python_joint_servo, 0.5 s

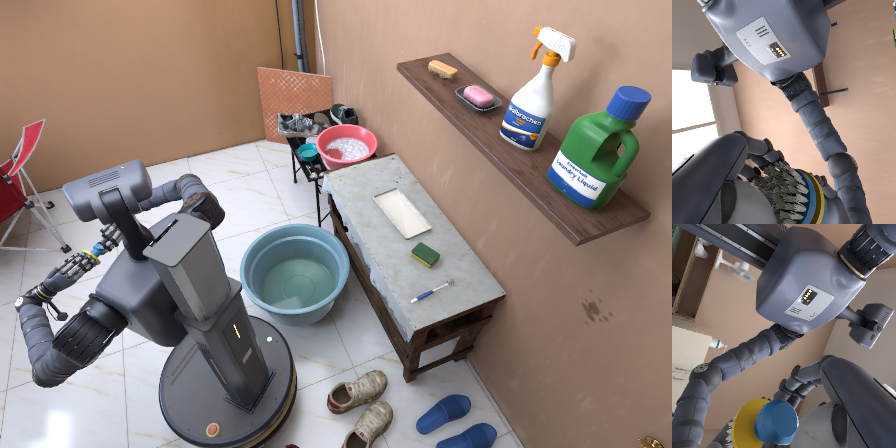R joints 60 35 -84 65 -5 97 3, 470 -70 731, 0 100 -1, -90 0 44, 37, tips 15 21 124, 24 73 125, 7 73 125, -10 43 56, -22 42 51. L joints 37 17 -40 64 -34 96 32, 469 -8 728, 0 -100 0, 78 0 -62, 57, tips 15 -12 125, 21 -83 125, 4 -84 126, -12 -78 122, -27 -80 110. Torso joints 451. Base. Camera -660 338 1847, 29 -59 -76, -90 -43 -1
right.servo_j([1.048, 0.620, -1.460, 1.139, -0.080, 1.698, 0.044])
right.gripper.move(0.037)
right.move_thumb(0.015, 0.021, 0.124)
right.move_index(0.024, 0.073, 0.125)
right.move_middle(0.007, 0.073, 0.125)
right.move_ring(-0.010, 0.043, 0.056)
right.move_little(-0.022, 0.042, 0.051)
left.servo_j([0.647, 0.292, -0.692, 1.120, -0.589, 1.676, 0.554])
left.gripper.move(0.057)
left.move_thumb(0.015, -0.012, 0.125)
left.move_index(0.021, -0.083, 0.125)
left.move_middle(0.004, -0.084, 0.126)
left.move_ring(-0.012, -0.078, 0.122)
left.move_little(-0.027, -0.080, 0.110)
torso.move(0.451)
base.move(0.000, 0.000, 0.000)

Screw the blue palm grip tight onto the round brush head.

right.servo_j([0.899, 0.715, -1.553, 1.327, 0.476, 1.421, 0.710])
right.gripper.move(0.022)
right.move_thumb(0.017, 0.040, 0.120)
right.move_index(0.022, 0.063, 0.123)
right.move_middle(0.007, 0.064, 0.123)
right.move_ring(-0.011, 0.042, 0.056)
right.move_little(-0.021, 0.041, 0.051)
left.servo_j([0.743, 0.394, -0.699, 1.402, -1.082, 1.655, -0.145])
left.gripper.move(0.041)
left.move_thumb(0.015, -0.026, 0.123)
left.move_index(0.021, -0.076, 0.125)
left.move_middle(0.005, -0.078, 0.124)
